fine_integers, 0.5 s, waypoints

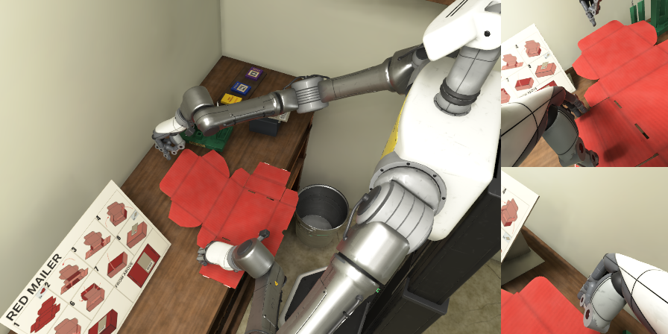R 743 43 985, -9 16 -98, 95 30 -4, 0, tips 22 47 87, 19 50 134, 6 47 81, -11 43 71. L 446 233 858, 2 -11 -99, -100 -4 -2, 75, tips 11 -5 134, 25 -97 136, 6 -97 135, -11 -97 131. Base. Camera 155 700 2014, 26 -56 -79, -90 -44 2
74260,4252,98469,-17664,-23894,-1082,0,2237,4723,8728,1888,5028,13404,645,4696,8051,-1089,4309,7146,44629,23334,85796,22158,-21295,1460,7540,1118,-514,13351,2456,-9666,13577,644,-9682,13527,-1121,-9684,13132,0,0,0

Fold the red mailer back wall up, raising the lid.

71854,5144,94609,-17699,-23909,-1253,0,2235,4724,8733,1858,5152,13499,644,4697,8044,-1091,4310,7138,44723,24610,82809,22172,-21268,1518,7642,1120,-497,13349,2456,-9686,13576,642,-9755,13490,-1119,-9704,13131,11,-10,6
